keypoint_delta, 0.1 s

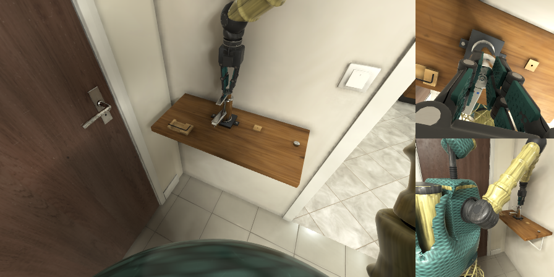R 84 408 677, 0 100 0, 92 0 -38, 17. Base. Head -4 47. Camera 586, 0 73 68, 100 0 0

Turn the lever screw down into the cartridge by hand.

R493500500498501484503501517 B500500500 E500500
